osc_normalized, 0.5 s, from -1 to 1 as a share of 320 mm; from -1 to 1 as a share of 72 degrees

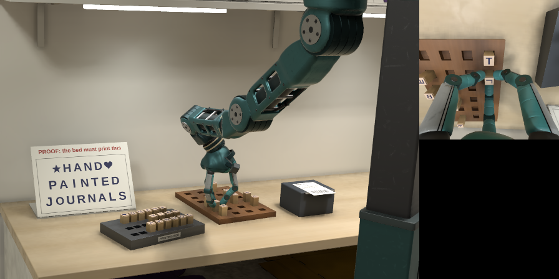R 499 -238 45, 0 0 -100, 83 56 0, 18, tips 0 -17 152, 15 9 152, -15 8 152. Base. Camera -545 1348 649, 55 -81 -22, -82 -57 5

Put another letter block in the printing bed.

[0.019, 0.017, 0.121, -0.007, -0.010, 0.044, 0.96, 0.000, 0.000, 0.000, 0.000, 0.000, 0.000, 0.000, 0.000, 0.000, 0.000, 0.000, 0.000]
